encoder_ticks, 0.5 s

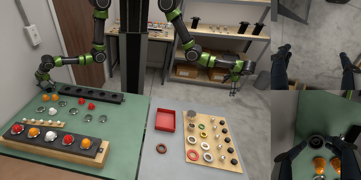R joints 59 3 98 -16 -65 -155, 300 -636 26, 0 0 -100, -15 99 0, 48, tips 0 -33 146, 12 32 147, -12 32 147. L joints 61 33 62 -37 -112 -70, 294 725 59, 0 0 -100, -100 0 0, 126, tips 0 75 145, 12 -74 147, -12 -74 147. Torso joints 667. Camera 1165 -7 761, -76 2 -65, 1 100 3
2719,2087,3166,1868,1313,280,48,0,-33,146,12,32,147,-12,32,147,2738,2419,2752,1625,774,1257,126,0,75,145,12,-74,147,-12,-74,147,667

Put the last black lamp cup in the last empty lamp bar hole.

2707,2083,3201,1858,1278,280,27,0,-26,145,12,28,146,-12,28,146,2738,2419,2751,1625,774,1257,126,0,75,145,12,-74,147,-12,-74,147,667
